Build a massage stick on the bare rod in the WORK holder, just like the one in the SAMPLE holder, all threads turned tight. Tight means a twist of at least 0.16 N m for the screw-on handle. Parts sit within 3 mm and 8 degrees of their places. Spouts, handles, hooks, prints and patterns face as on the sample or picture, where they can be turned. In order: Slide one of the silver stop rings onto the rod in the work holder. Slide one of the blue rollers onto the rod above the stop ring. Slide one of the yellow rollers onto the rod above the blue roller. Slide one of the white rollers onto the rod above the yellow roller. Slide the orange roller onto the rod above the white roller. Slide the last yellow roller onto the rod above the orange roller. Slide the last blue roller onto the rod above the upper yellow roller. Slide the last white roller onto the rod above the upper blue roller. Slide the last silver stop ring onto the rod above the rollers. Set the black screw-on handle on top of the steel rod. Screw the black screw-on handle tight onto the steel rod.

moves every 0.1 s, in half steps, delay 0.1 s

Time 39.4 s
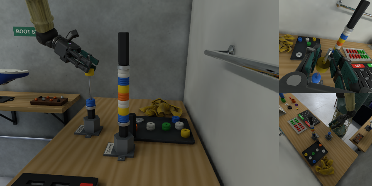C516 R454529443583546468464500407035e408403389

R498584501
R498572501
R498556501
R497542499
R499528498
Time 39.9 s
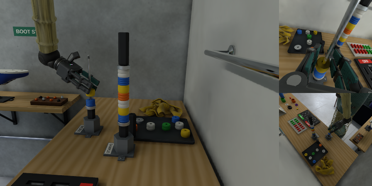C516 R454549443583546468464500407035e420416404

R500518500
hold
R498500501500500500518
hold
hold
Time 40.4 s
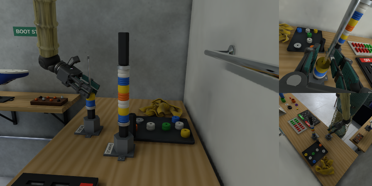C516 R454552443583546468464500407049e422419407

hold
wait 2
R491496506
R480494514
R466488533501504502500
R460486552501508504500
